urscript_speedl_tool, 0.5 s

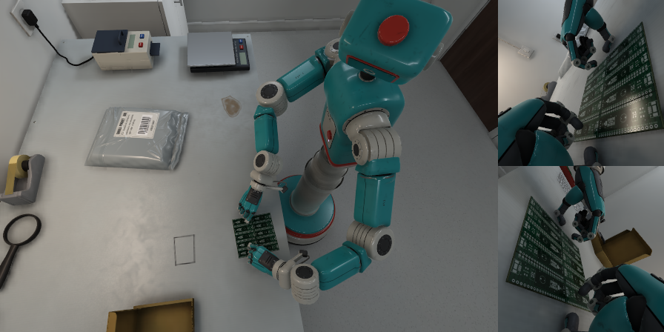R 26 684 206, -22 94 -26, -34 -32 -88, 10, tips 10 17 71, 11 46 73, 4 29 49, -6 27 44, -14 26 40. L 45 683 101, -32 94 12, 73 32 -60, 11, tips 10 -17 71, 11 -46 73, 4 -29 49, -6 -26 44, -14 -26 40. Camera 687, 4 88 47, 100 -4 0

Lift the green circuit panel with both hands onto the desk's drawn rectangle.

speedl(in_tool([0.019, 0.028, 0.001, 0.00, 0.00, 0.00]), a=5) # right
rq_move(200) # right
set_thumb([0.003, -0.001, 0.002]) # right
set_index([0.000, 0.000, 0.000]) # right
set_middle([0.000, 0.000, 0.000]) # right
set_ring([0.000, 0.000, 0.000]) # right
set_little([0.000, 0.000, 0.000]) # right
speedl(in_tool([0.021, -0.025, 0.001, 0.00, 0.00, 0.00]), a=5) # left
rq_move(201) # left
set_thumb([0.003, 0.004, 0.002]) # left
set_index([0.000, 0.000, 0.000]) # left
set_middle([0.000, 0.000, 0.000]) # left
set_ring([0.000, 0.000, 0.000]) # left
set_little([0.000, 0.000, 0.000]) # left
